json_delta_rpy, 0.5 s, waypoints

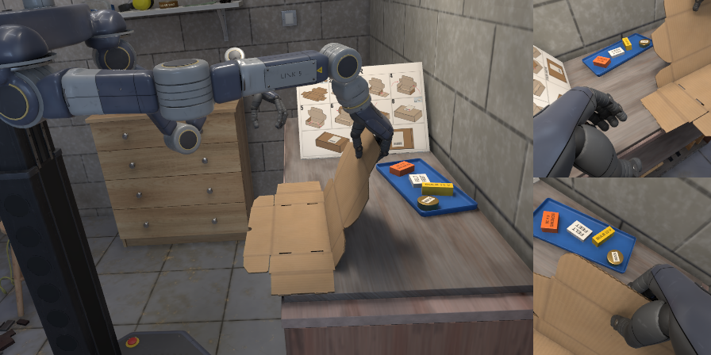R 709 -50 1020, -26 21 -94, 97 10 -24, 0, tips 16 40 123, 21 52 125, 5 50 125, -12 52 119, -26 50 109. L 473 310 994, -8 -46 -88, -99 17 0, 52, tips 15 -13 125, 21 -80 125, 4 -80 125, -12 -81 122, -27 -83 110. Base. Camera 570 -968 1390, -8 91 -41, 99 5 -9

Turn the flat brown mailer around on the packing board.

{"right": {"position": {"x": -0.6, "y": 0.0, "z": 1.0}, "rotation": {"roll": 0.1, "pitch": 0.0, "yaw": 0.0}, "thumb": {"thumb_x": 0.0, "thumb_y": 31.0, "thumb_z": -16.0}, "index": {"index_x": -2.5, "index_y": -21.0, "index_z": -11.5}, "middle": {"middle_x": 0.0, "middle_y": -15.0, "middle_z": -10.0}, "ring": {"ring_x": 0.0, "ring_y": -0.1, "ring_z": -0.1}, "little": {"little_x": 0.9, "little_y": -0.9, "little_z": -0.9}}, "left": {"position": {"x": -0.3, "y": -0.1, "z": 0.5}, "thumb": {"thumb_x": 0.3, "thumb_y": -0.2, "thumb_z": -0.1}, "index": {"index_x": 0.0, "index_y": 0.3, "index_z": 0.1}, "middle": {"middle_x": 0.1, "middle_y": -0.4, "middle_z": 0.0}, "ring": {"ring_x": 0.0, "ring_y": 0.2, "ring_z": 0.0}, "little": {"little_x": -0.1, "little_y": 0.2, "little_z": 0.0}}}
